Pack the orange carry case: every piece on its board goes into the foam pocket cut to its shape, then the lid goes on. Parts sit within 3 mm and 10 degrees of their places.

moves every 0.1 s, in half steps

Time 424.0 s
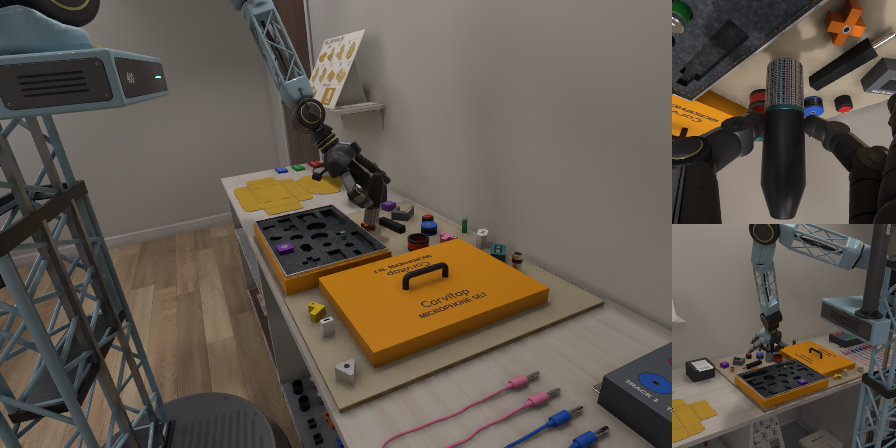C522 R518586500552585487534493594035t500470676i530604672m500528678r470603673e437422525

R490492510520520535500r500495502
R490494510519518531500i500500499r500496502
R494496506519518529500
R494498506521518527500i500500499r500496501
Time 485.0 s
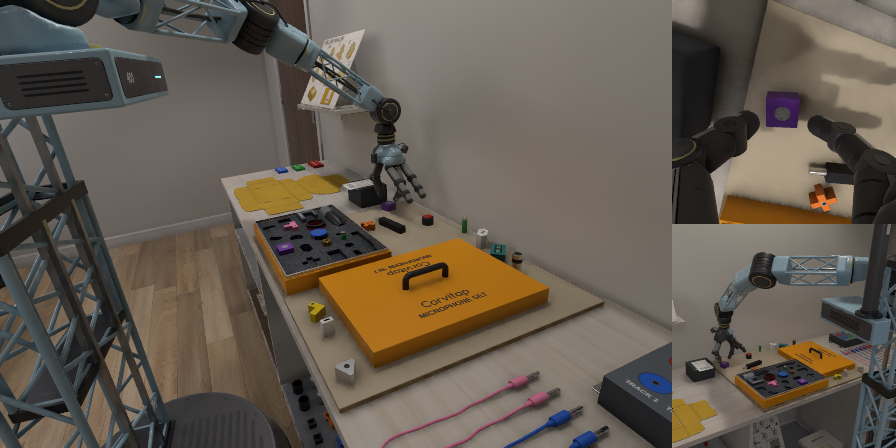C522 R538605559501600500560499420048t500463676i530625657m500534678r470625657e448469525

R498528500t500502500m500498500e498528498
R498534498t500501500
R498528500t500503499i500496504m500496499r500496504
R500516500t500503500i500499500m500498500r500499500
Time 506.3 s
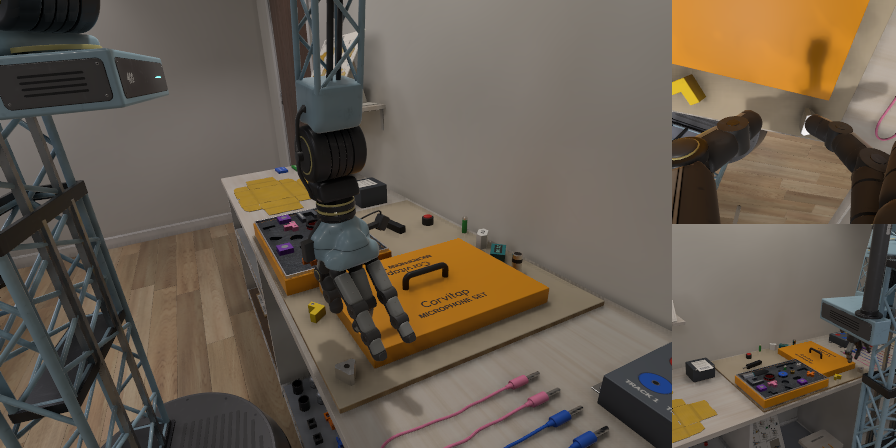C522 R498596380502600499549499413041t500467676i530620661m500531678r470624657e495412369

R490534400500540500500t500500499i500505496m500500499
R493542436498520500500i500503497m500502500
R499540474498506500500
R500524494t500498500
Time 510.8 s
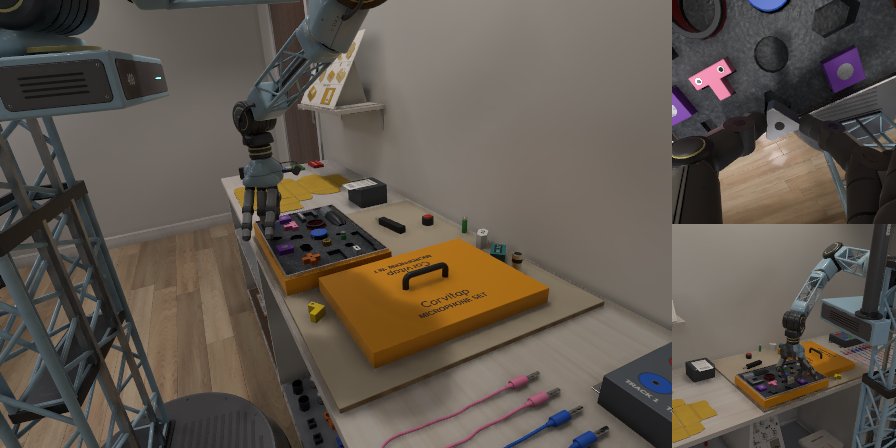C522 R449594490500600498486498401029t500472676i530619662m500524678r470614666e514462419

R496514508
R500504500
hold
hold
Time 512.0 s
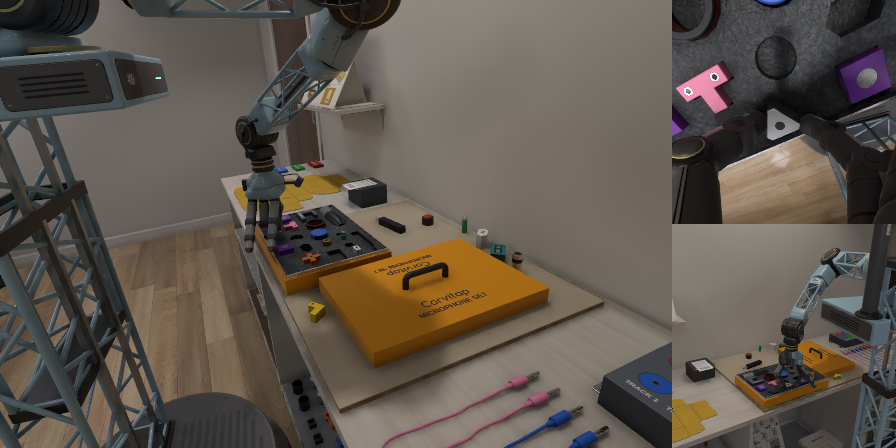C522 R449602491500600499485499401032t500471676i530619662m500526679r470614666e514468420

Rt500498500
Rt500497500m500503500
hold
Ri500501499r500501499
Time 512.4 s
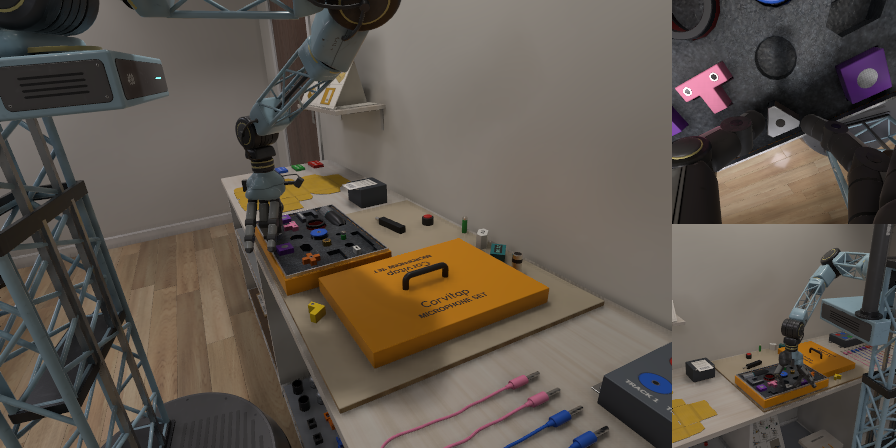C522 R449602491500600499485499401035t500469676i530619662m500527679r470614666e514468420

R500498500t500500499i500503497r500506495
R502482496t500497500i500504496m500504500r500508493
R505468488500504500500t500496500m500505500r500508493
R518470459502518504500r500506495e501476426
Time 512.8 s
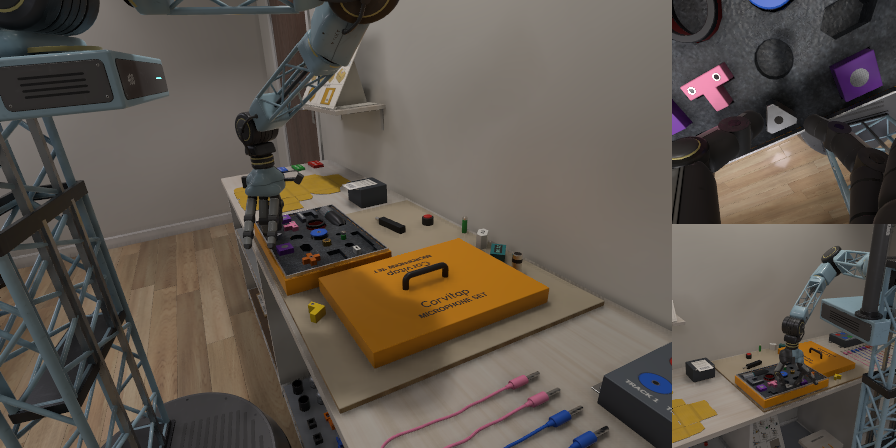C522 R450599490501600499485499401040t500467676i530618663m500530679r470620661e514465419

R529482429502534508500e497478384
R540492404505558514500e490444372
R541498394509576518500e481414379
R545500392511584518500e473402379
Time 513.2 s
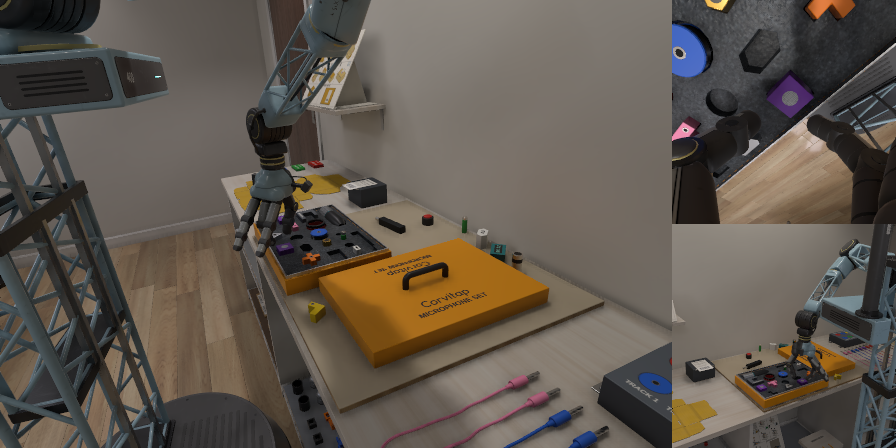C522 R456596474494600503454500411046t500465676i530618663m500534679r470624657e512454393

R543500392513584515500e463418380
R540498400515578511500e454440376
R536500408514570509500e446462372
R532500416514564507500e438482373
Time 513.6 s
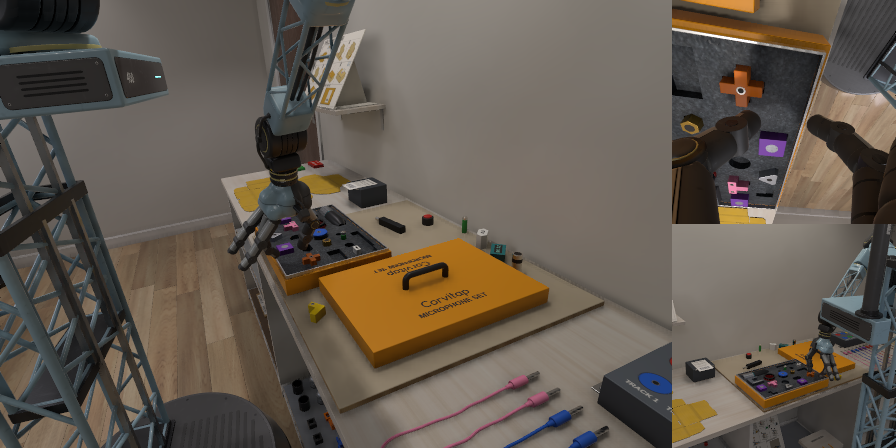C522 R466596450491597521409500459046t500465676i530618663m500534679r470624657e502441366

R529500423514558505500e432492375
R525500429514556503500e424504375
R525502433512554501500i500505496e419514380
R523504437512552499500e411526384
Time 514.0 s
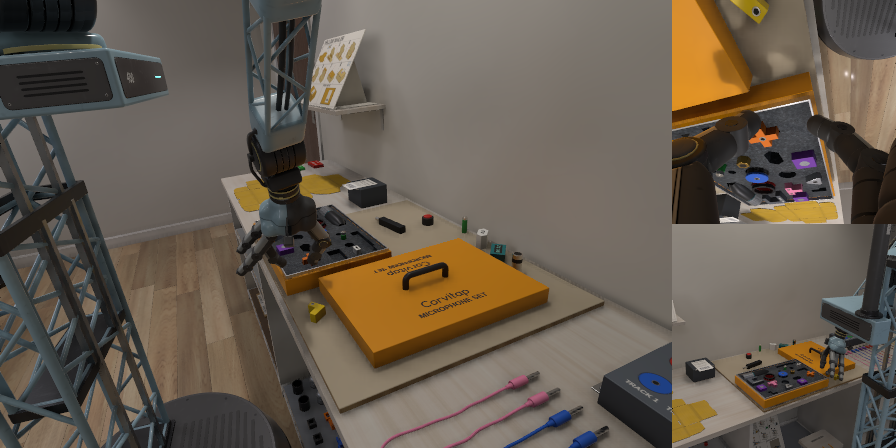C522 R472596434499594533400499502046t500465676i530618663m500534679r470624657e486441339

R523504437512550497500i500505496e403528388
R523506437512548495500t500502500i500504496m500497500e399530396
R525520435510544496500m500497499e400542406
R527534433510540496500t500503499i500502498m500495498r500497502e396558415
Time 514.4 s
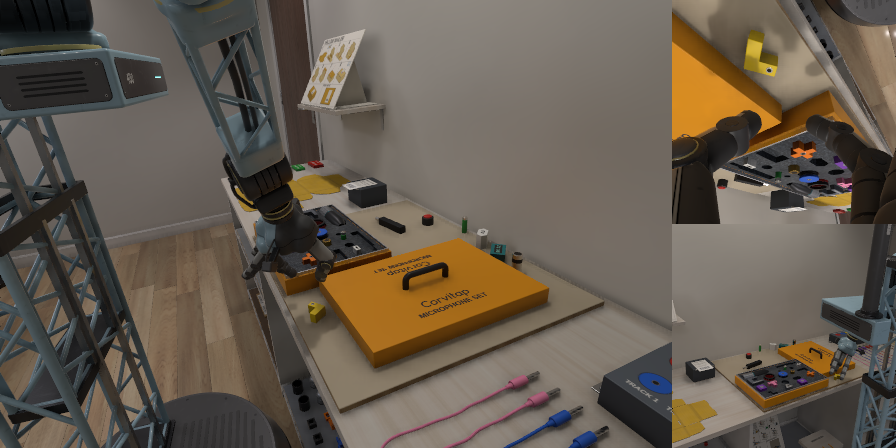C522 R478598420514591539407499537043t500466676i530621660m500532678r470624657e466448317

R520540449506526496500i500502498m500497499r500498502e421558439
R509538476502510498500t500500499i500503497m500501500r500500501
R504528496t500498500i500505496m500504501r500502498
Rt500497501
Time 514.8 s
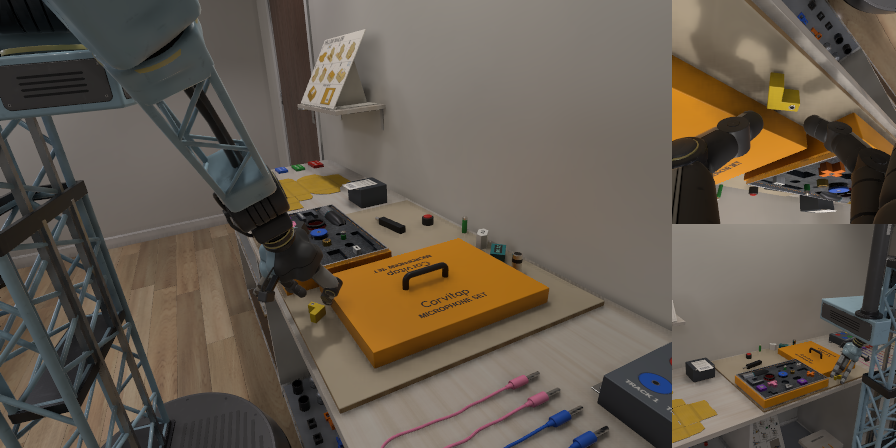C522 R481605413520590539412499547040t500467675i530620661m500530677r470624658e456457310

Rr500502498
hold
R500500500
R500510498
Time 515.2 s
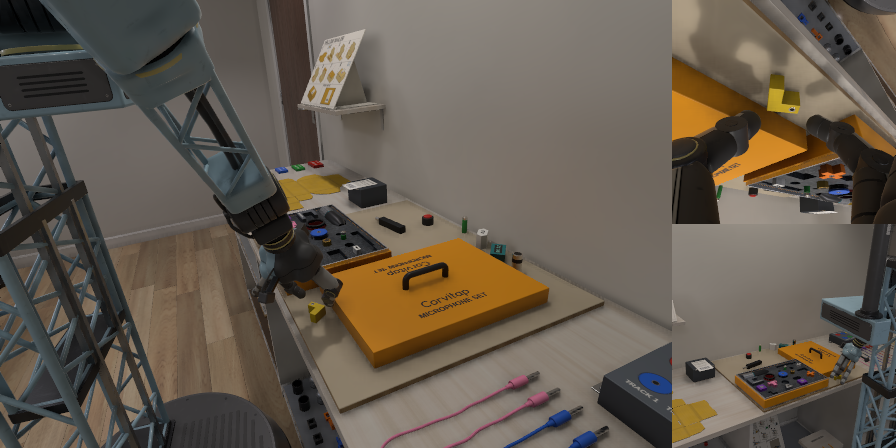C522 R481606413520590539412499547045t500464676i530623659m500533678r470623659e456457310

R498522496t500502500i500502498m500499500r500502498
R498530498t500502499m500498499
R498528500t500504499i500499501m500496499r500499500
R500518500t500503500i500502498m500498500r500503497
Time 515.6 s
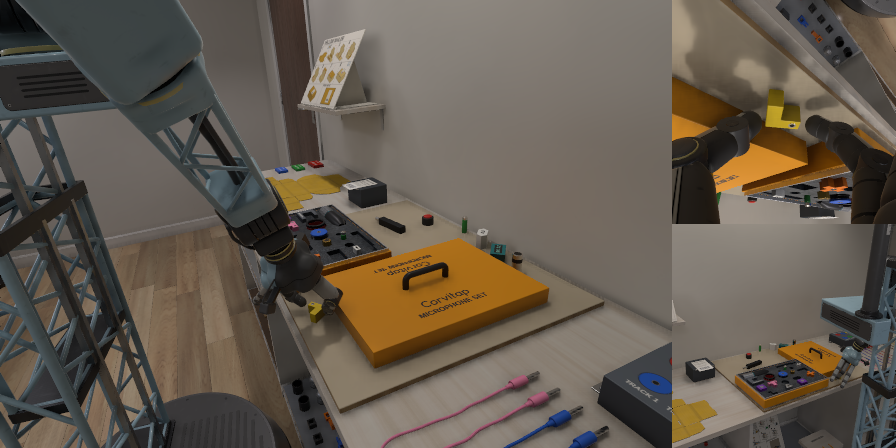C522 R480612412520590539412499547042t500466676i530622659m500531677r470621660e455463309

R500506500t500506500m500496501
Rt500508500m500493500
Rt500510500m500490500
Rt500501500m500499500
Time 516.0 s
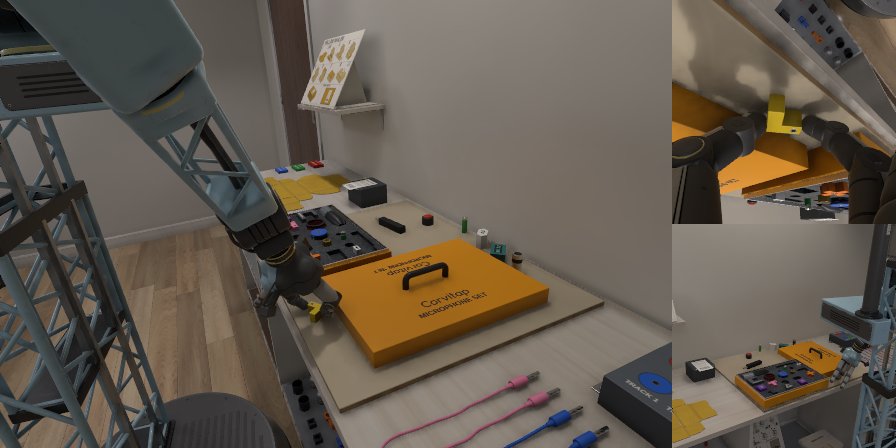C522 R480612412520590539412499547033t500471676i530622660m500528678r470621660e455464309

R500498500t500501499i500501499m500497499r500502499
R500482502i500499501m500496498r500499500
R498460506t500504499i500498501m500493498r500498501
R491440522500492500500i500498501m500494499r500495504
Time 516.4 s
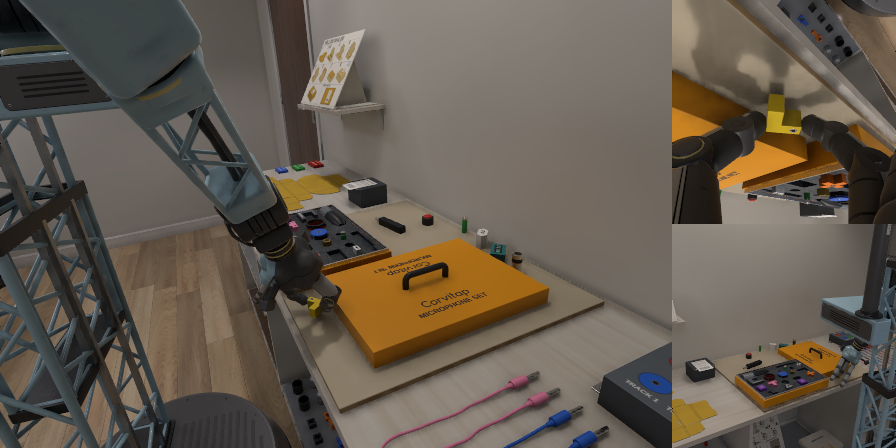C522 R480608413520590539412499547033t500471676i530620661m500527678r470620661e455460309

R482432543500482500500i500499501r500495504
R478444555500468500500i500495504r500494504
R479464561500458500500
R479476561500452500500i500498501r500498502
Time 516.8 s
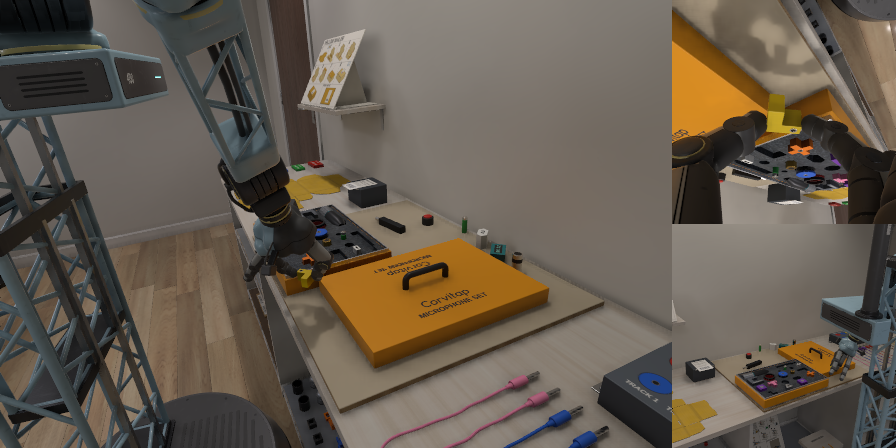C522 R476597422513590542405500531032t500472676i530617664m500527679r470614665e468446319

R479482559500450500500i500499501
R479488557500452500500i500498501
R480492555500454502500
R482494553500456502500i500499500
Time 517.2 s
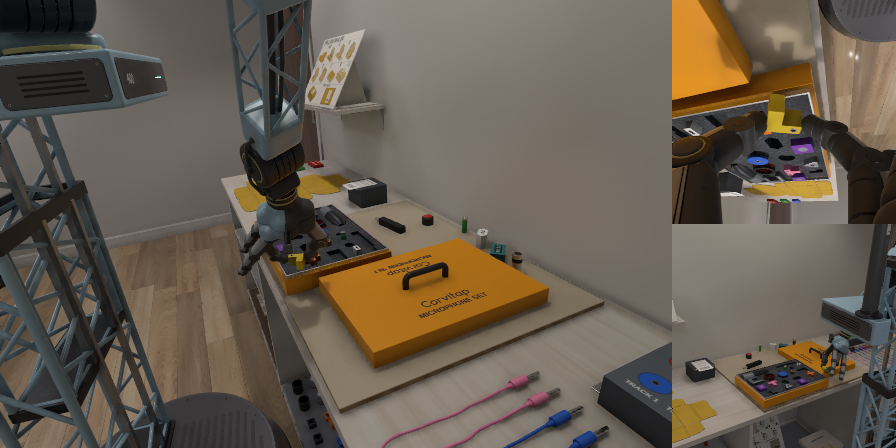C522 R471594436496590544400500491032t500472676i530613666m500527679r470614666e487436342

R482494553500456500500i500500499
R480496551500458500500
R480498551498458502500
R482500551498458502500
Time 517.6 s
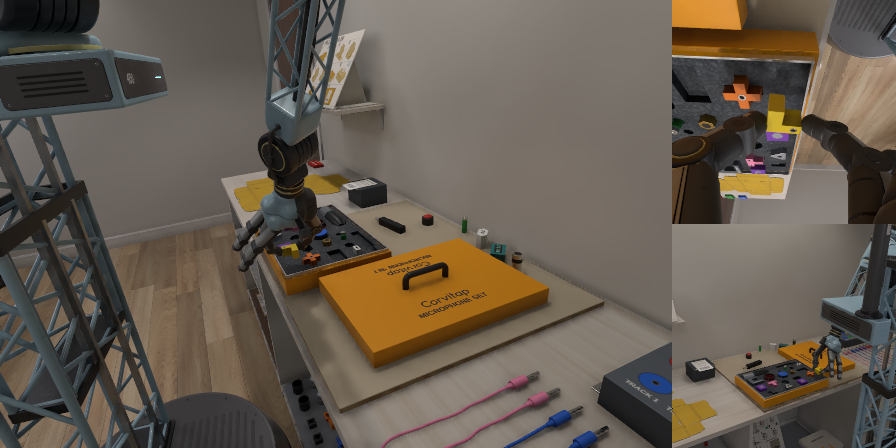C522 R466593448482590540408500460032t500472676i530613665m500527679r470613666e501430368

R484500553500458500500
R482500551500458500500
R482498549498458500500
R482500553498458500500
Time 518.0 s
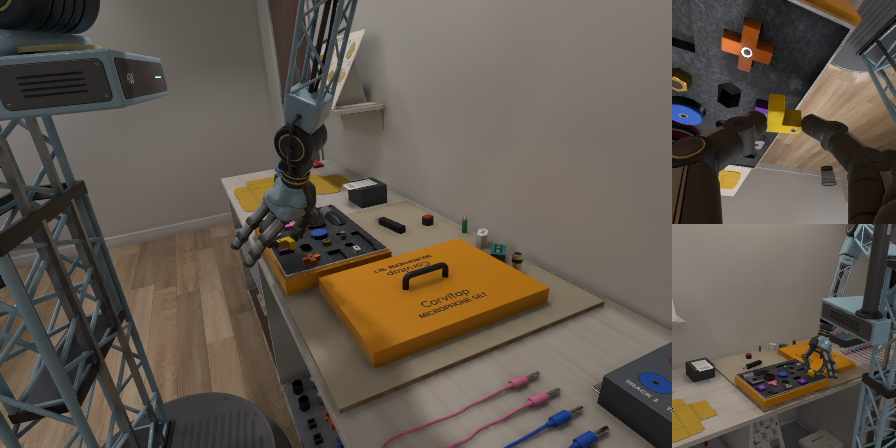C522 R462593459471590532425500433032t500472676i530613665m500527679r470613666e508424398

R480500553500458500500
R480500553500458500500e496484634
R480500555500456500500e490486631
R479500557498454500500e482488631
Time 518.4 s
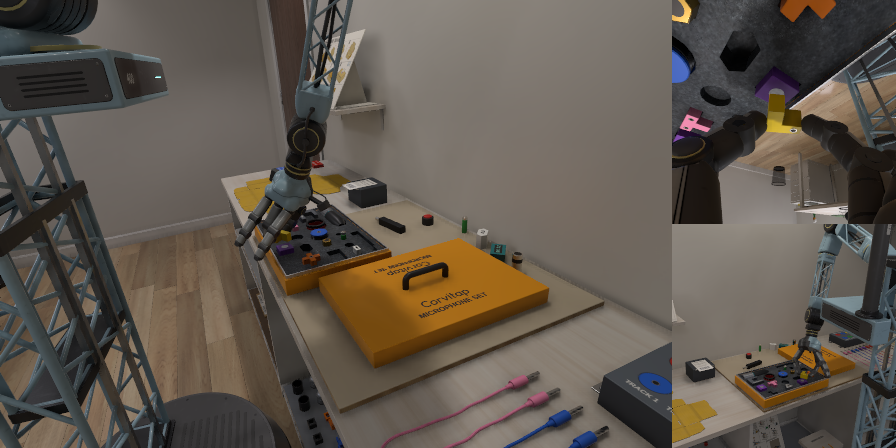C522 R458593469463590523447500415032t500472676i530613665m500527679r470613666e507421427

R479498559498454500500
R477498563500450500500e468492626
R473500569500446500500e463496622
R471500573500442500500e461502614
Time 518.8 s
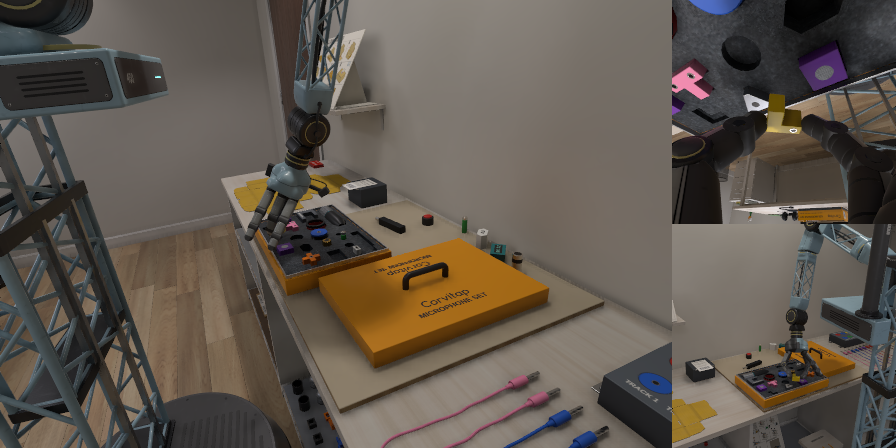C522 R452593484457590506486500401032t500472676i530613665m500527679r470613666e501419454

R468500582500436500500e459508608
R468500586500432500500e449510612
R466502592500440500500e443514613
R462504594500452498500e442514601
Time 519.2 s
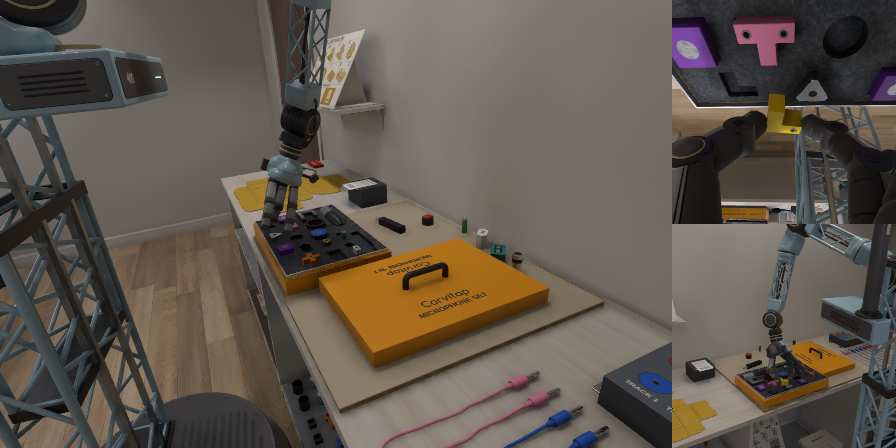C522 R445593502459590485533500406032t500472676i530613665m500527679r470613666e490421478

R469510569500470498500
R484520537500488500500
R497518514
R500508502
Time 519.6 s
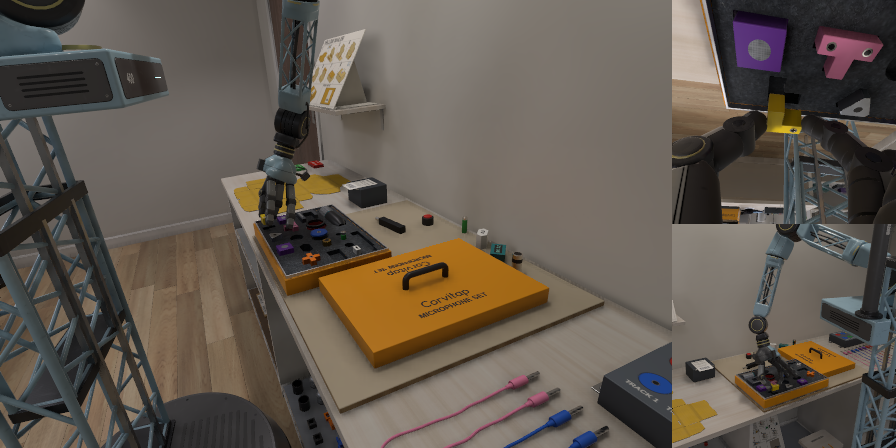C522 R441596512462590479546499411032t500472676i530613665m500527679r470613666e485426488

hold
hold
R500510500498500498500
R500520500t500503499i500500501m500496499
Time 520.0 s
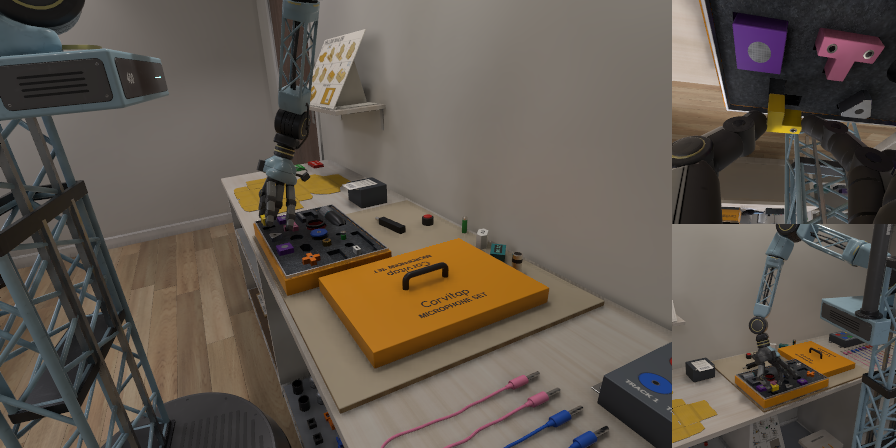C522 R441597512462590479546499411032t500472676i530613665m500527679r470613666e484426489

R500524500498500500500t500501500i500500501m500499500
R502522498t500499500i500499500m500501500
R500514498i500499500
Rt500499500m500501500
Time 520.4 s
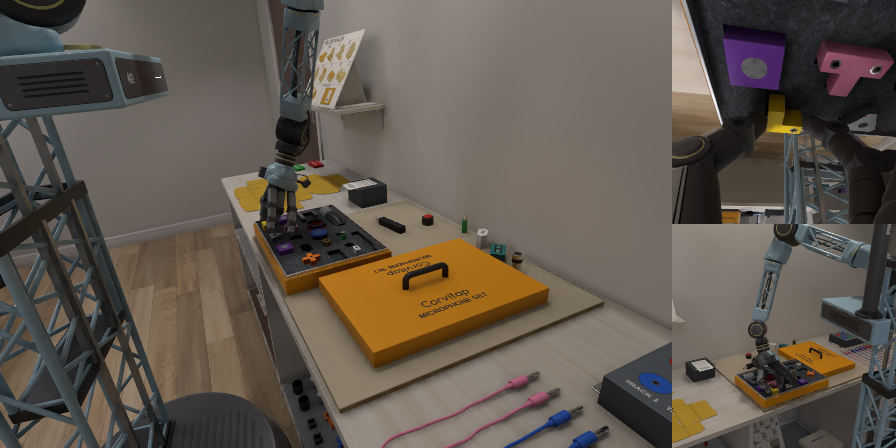C522 R441602512462590478546498411035t500471676i530612666m500529679r470613666e484431491

R500500502t500498500
Rt500497500m500503500
Rt500497500
Ri500505497r500504497
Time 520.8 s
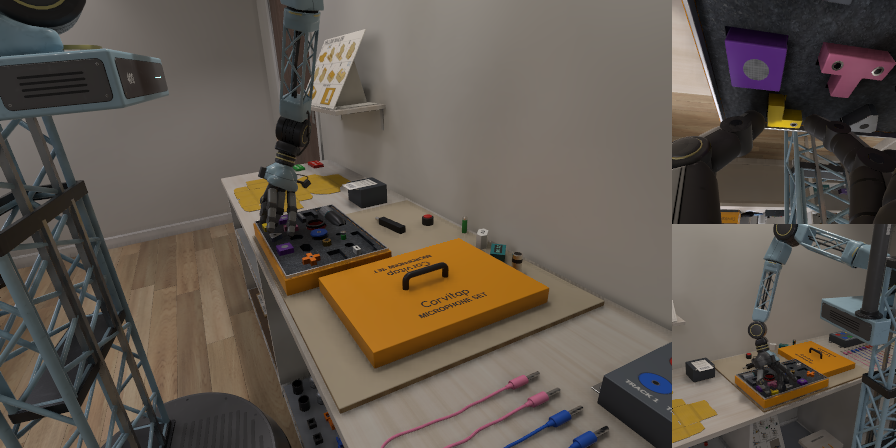C522 R441602512462590478546498411039t500468676i530612666m500531679r470613666e484431491

Ri500508495m500500499r500507494
R500500498i500509493r500509493
Ri500507495r500507494
Ri500505496r500505496
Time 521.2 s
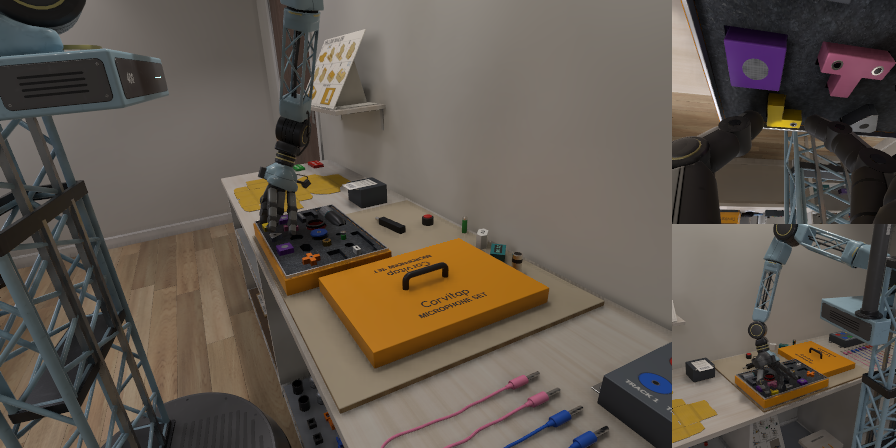C522 R441602512462590478546498411040t500467676i530622659m500531678r470623659e484431491

R500500500
R500498500r500503497
R504480500i500502498r500502498
R514462499500496500500t500503499i500502498m500499500
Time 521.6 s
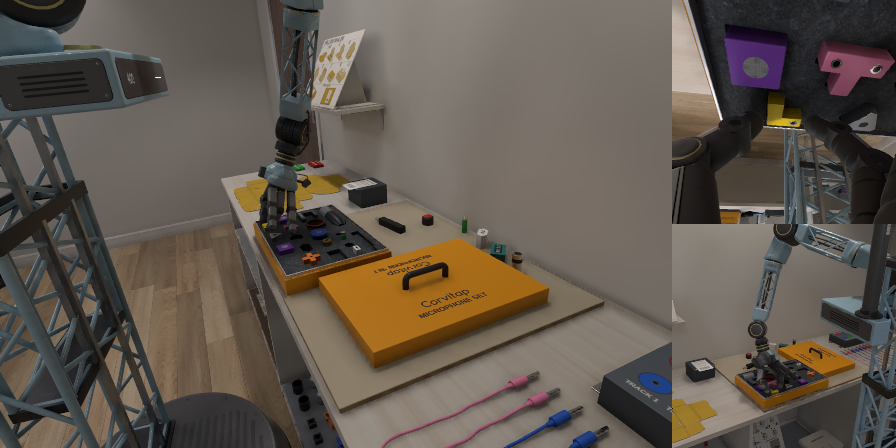C522 R441600512462590478546498411040t500467676i530623659m500531678r470623659e484429491

R550462496500486500500t500506499m500495500e509470476
R588474494500472498500e517484471
R616488493500446498500t500505500m500495500
R628496490502424496500t500504500m500495500
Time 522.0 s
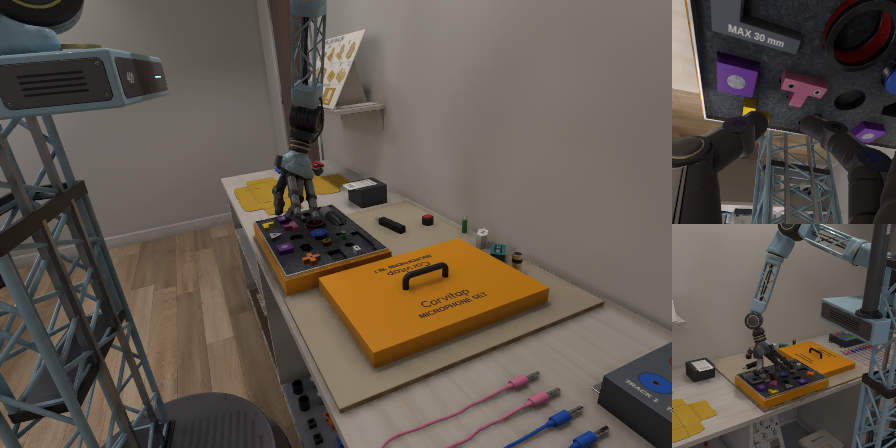C522 R458594511469591471565498424030t500472676i530622659m500526678r470622659e486425486

R628500492502412494500t500502500i500502498m500496499r500501499e491504514
R628500490502406494500i500503497m500499500r500502498
R630500488504404496500m500499500
R630500488504404496500t500502500i500501499m500497500r500501499e494490502
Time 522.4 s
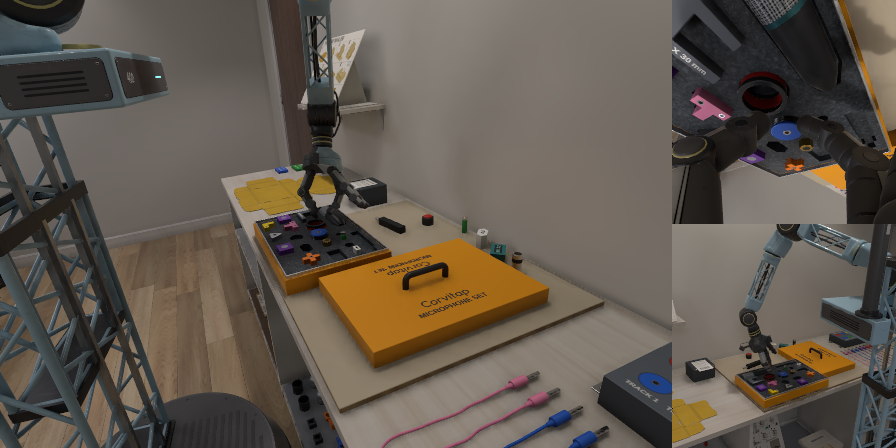C522 R483594509492592461596497473025t500474676i530621660m500523678r470622660e485425487

R630500488506404496500t500500501i500503497m500500501r500503497e500488494
R632500486506404496500t500502499i500502498m500497499r500502499e503482486
R632500486508404498500t500501500i500505496m500501500r500505496e511486477
R632500486508404500500t500501500r500504497e517486467
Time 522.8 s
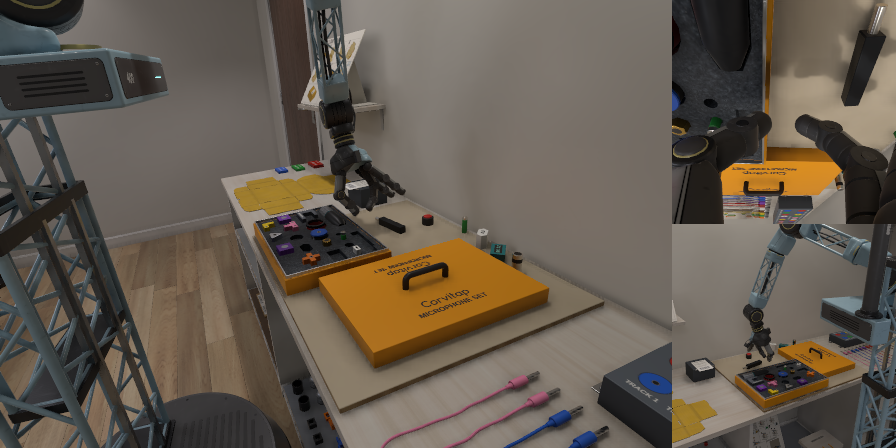C522 R516594506522593472587495550022t500476675i530621661m500521677r470622659e487422483

R632500486506404500500e524490457
R627500484506406500500t500499500e532496447
R605500485506424502500
R580500488504442502500
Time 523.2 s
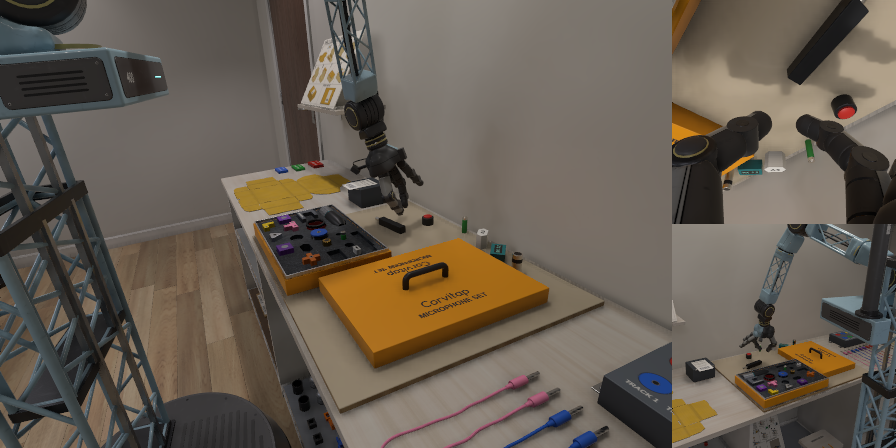C522 R540594504532594491543493590023t500476676i530625657m500522678r470624658e494422472

R568500493504452502500
R562500495504456502500
R560500493504460502500e531518441
R554500494502464502500e537524426
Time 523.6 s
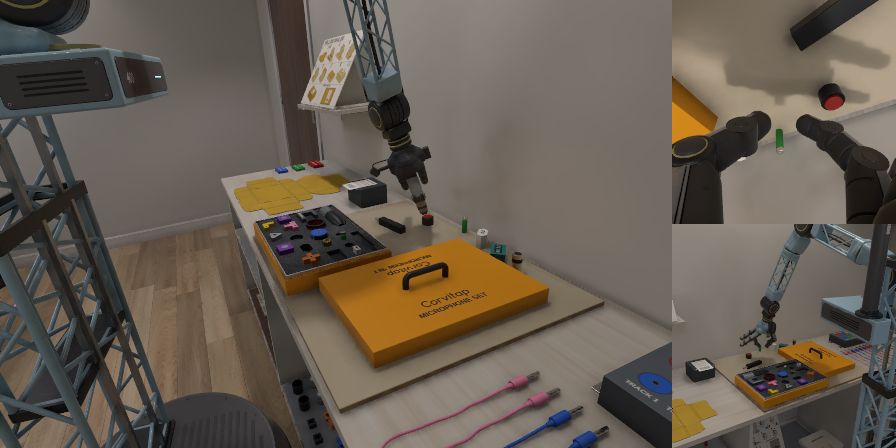C522 R554594502531595505509492599024t500475676i530625657m500522678r470624658e500424461

R550500494502468500500e537528422
R548500496502470500500
R546502496502470502500
R548500496502468502500
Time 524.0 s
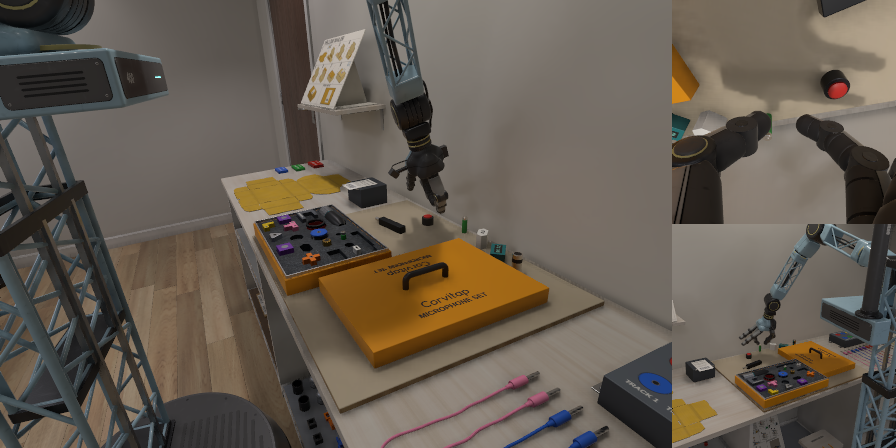C522 R566594501527595513482492598024t500475676i530625657m500522678r470624658e508431443

R558500495502470502500
R570500495502474502500
R574502495502476502500
R556512493502482500500
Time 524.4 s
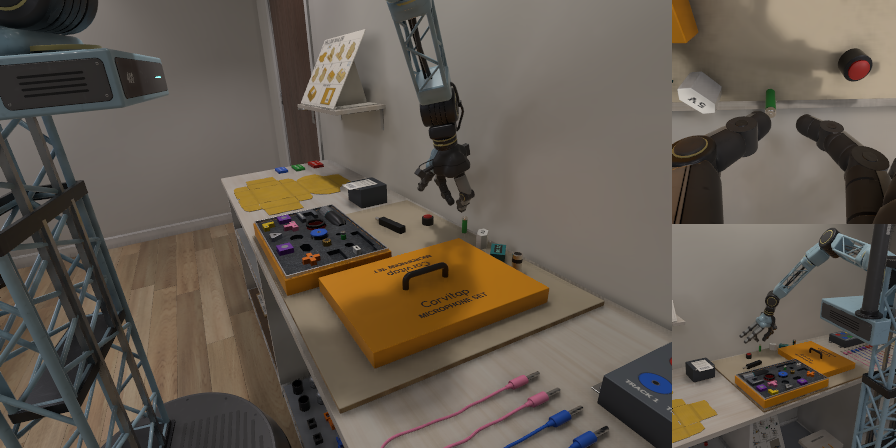C522 R580594500522596518463491592024t500475676i530625657m500522678r470624658e513446424

R534522496
R516518501
hold
hold
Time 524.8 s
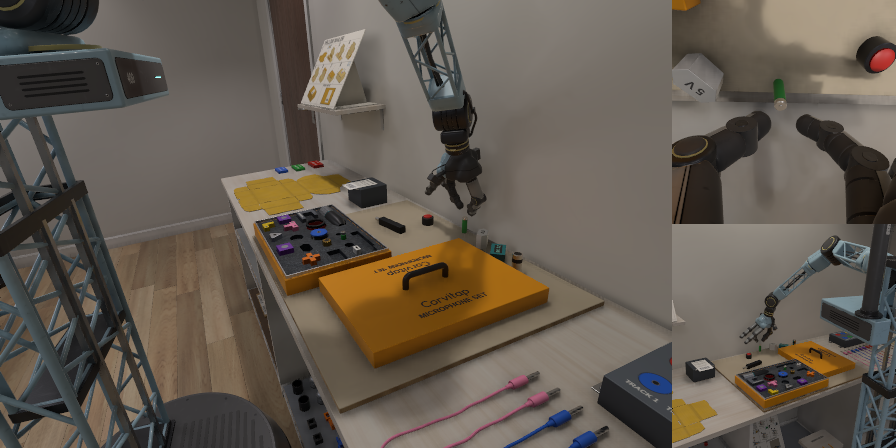C522 R585597500522596520460490591024t500475676i530625657m500522678r470624658e514453422

hold
hold
hold
hold
R498500502
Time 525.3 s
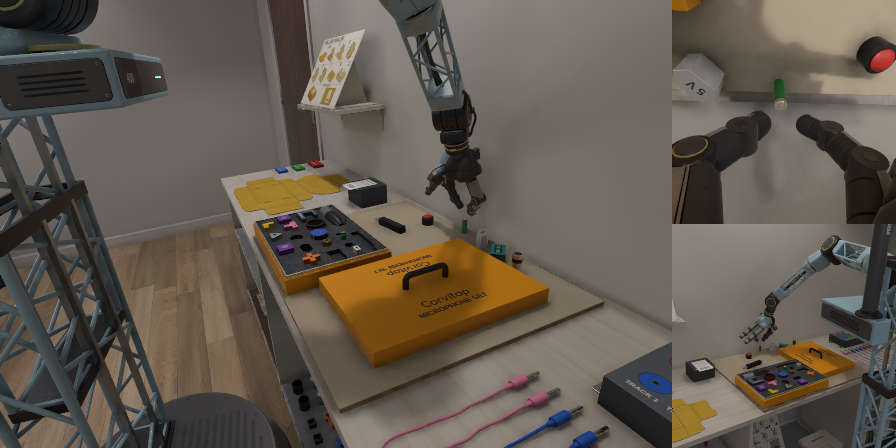C522 R585597500522595520460490591024t500475676i530625657m500522678r470624658e514453422

hold
hold
hold
R502516498
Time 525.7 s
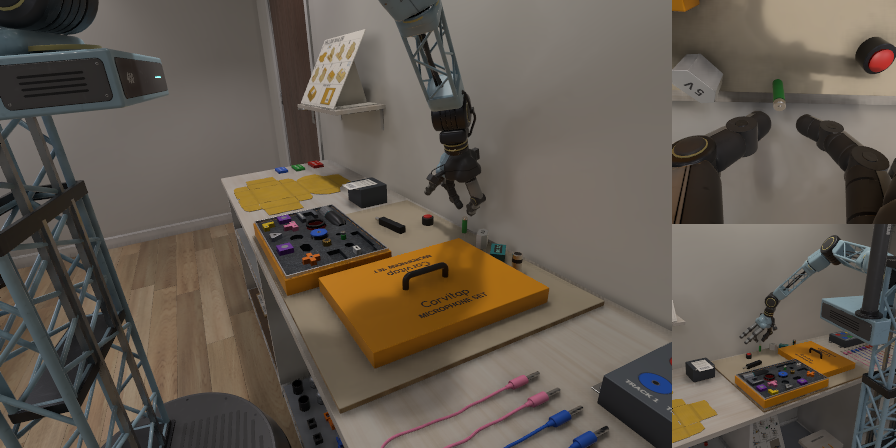C522 R585597500522595520460490591024t500475676i530625657m500522678r470624658e514453422

R502532496t500501500m500499500
R500540498t500500501m500500501
R500534500t500502499i500497503m500497499r500499501e502534500
R500520500t500501500i500499500m500499500r500501499e500522496
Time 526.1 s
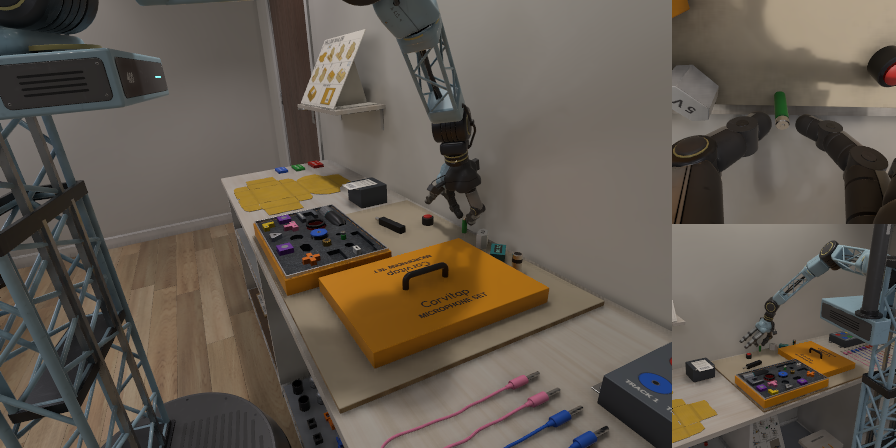C522 R585605500522596520460490591022t500476676i530624657m500521678r470623658e514459423

Rt500504500m500496500e500506500
Rt500504500m500496500
Rt500504500m500496500
Rt500505500m500495500
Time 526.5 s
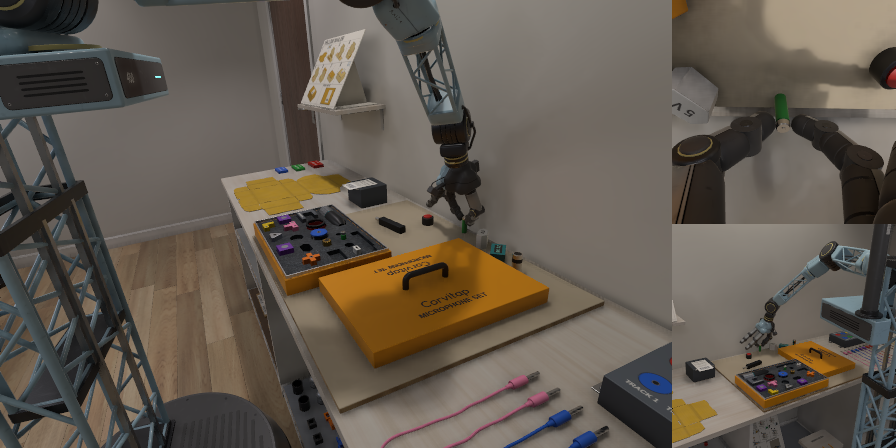C522 R585606499522595520460490591014t500480676i530619662m500517678r470623659e514460423

Rt500504500m500496500
Rt500504500m500495500
Rt500501499i500505496m500497498r500501499
Rt500501499i500502498r500498501
R498496500i500501499m500497498r500497502
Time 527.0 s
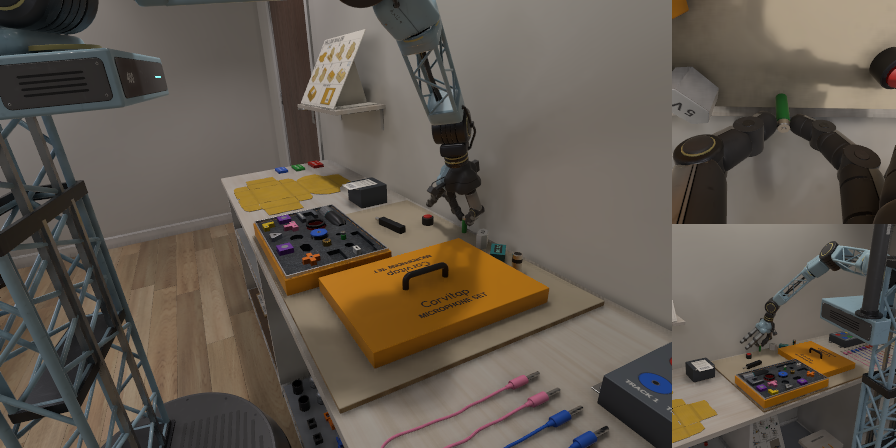C522 R585605499522595520460490591011t500481676i530620661m500515678r470622660e514460423

R496474498t500503499i500499501r500498502
R492452498500498500500r500501499
R470436497500494500500
R444434495500488500500
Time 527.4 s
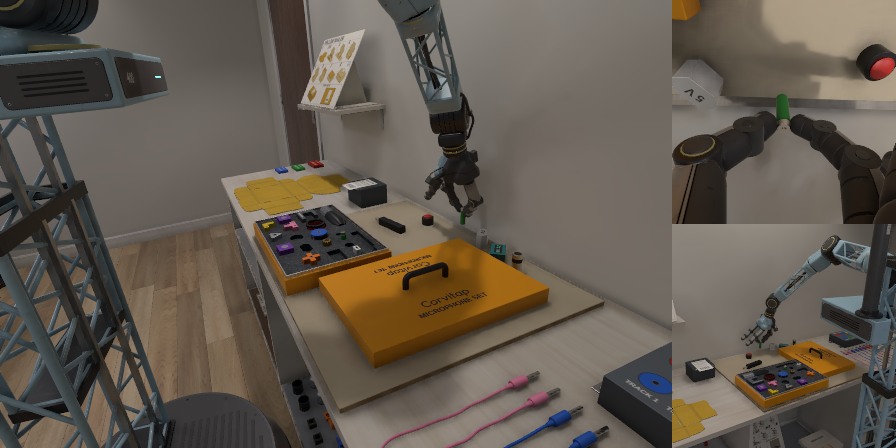C522 R582597499522595520458490590011t500481676i530619662m500515677r470616664e514450421

R416442492500474502500i500499500r500502498e490416466
R391456487498462502500e490432454
R377474483498456502500
R369484486500452502500i500496503
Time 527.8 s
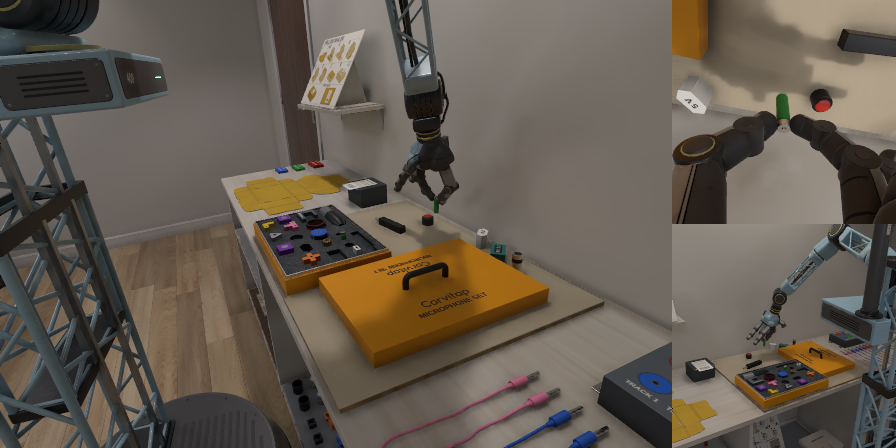C522 R564587497518595524440491580011t500481676i530617663m500516677r470614666e511433414

R367494488500450502500e490464466
R367500488500450502500e493474472
R367502486500452502500e493478480
R367500486500452502500
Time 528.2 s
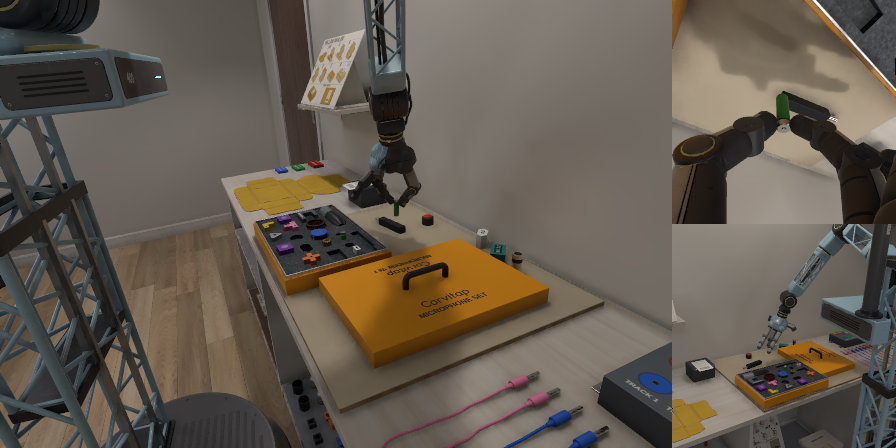C522 R532586494508595529414492550011t500481676i530613666m500516677r470613667e509425411

R367500488500452502500
R369502488498452502500e496488502
R375504488498460502500e500500494
R389506489500470502500e503514486
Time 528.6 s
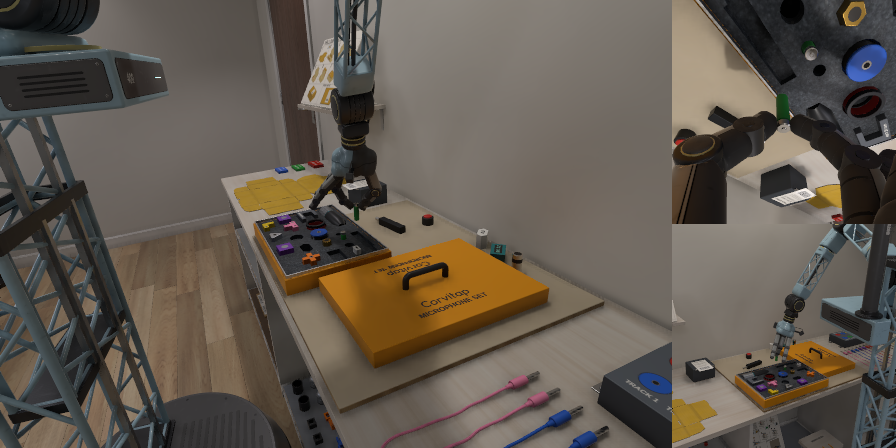C522 R505586492498596529402492519011t500481676i530613666m500516677r470613667e508421411

R426516493500484502500e509528482
R462522498500494502500
R486518499
R496506500
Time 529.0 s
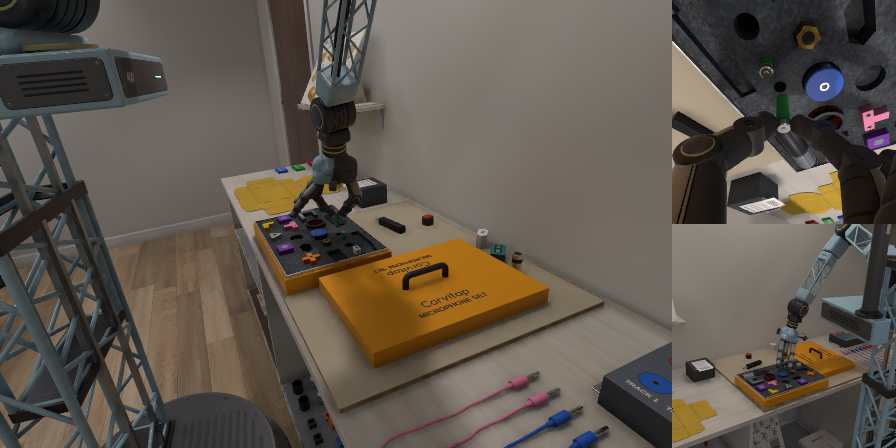C522 R495590491495596529401492512011t500481676i530613666m500516677r470613667e510428407

hold
hold
hold
hold
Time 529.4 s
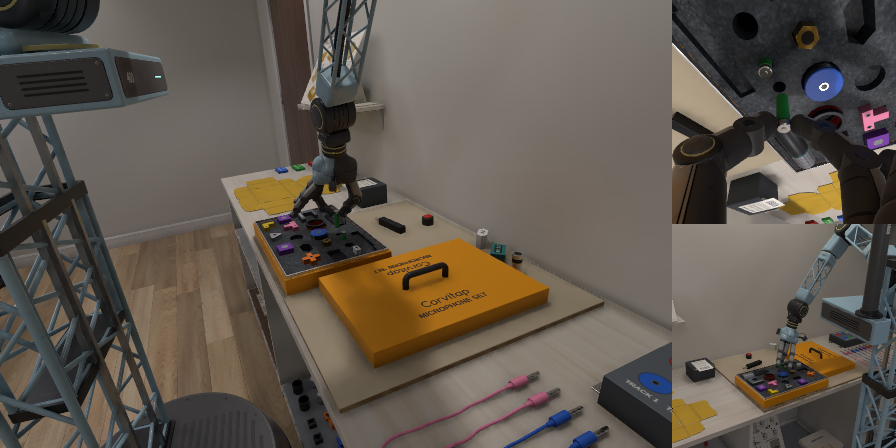C522 R494590491495596529401491512011t500481676i530613666m500516677r470613667e510428407

R500500498
hold
R500500498
hold
hold
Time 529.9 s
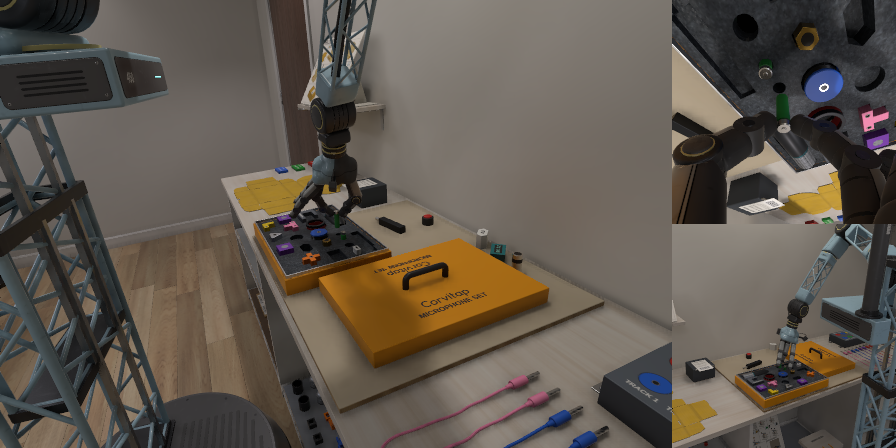C522 R494590490495596529401491512011t500481676i530613666m500516677r470613667e510428407

R498510498498500498500
R500520498498500494500
R500526498
R500526500
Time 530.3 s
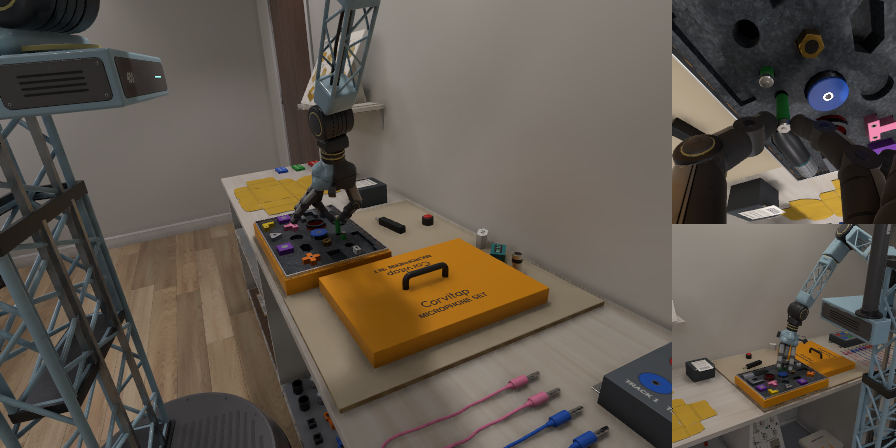C522 R494593490497596528401494512011t500481676i530613666m500516677r470613667e511433405

R500528500
R500528500m500498500r500504497
R500526498t500501500m500499500r500501499
R500522500t500499500m500500499r500501500
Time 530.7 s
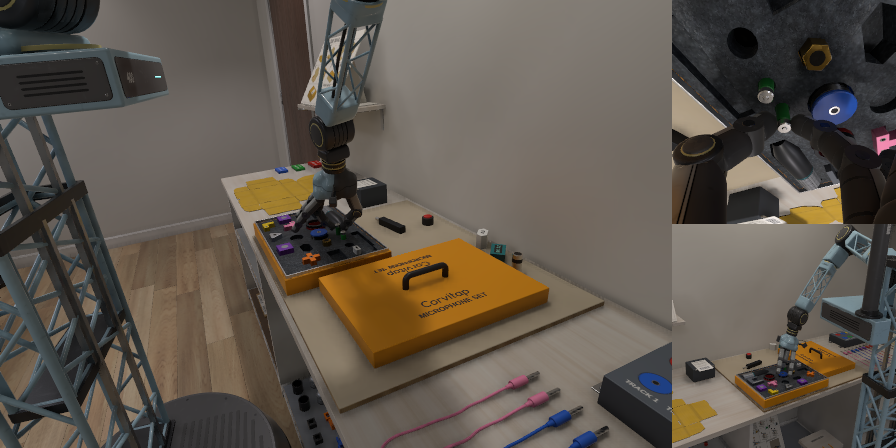C522 R494599490497596528401494512011t500481676i530613666m500516678r470613666e512440404

R500514500m500500499
R500506500t500498500m500501500r500501499
Rr500499501
Rm500501500r500497502
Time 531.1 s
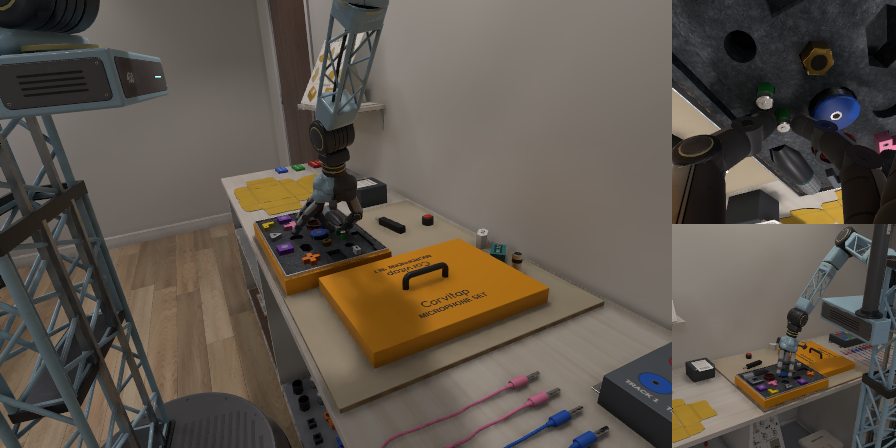C522 R494601490497596528401494512014t500479676i530613666m500517678r470613667e512442404

Rt500499500i500502499m500501500r500501499
Ri500507495m500502500r500508494
Ri500507494r500510492
R500496500t500498500i500506495m500502500r500508493
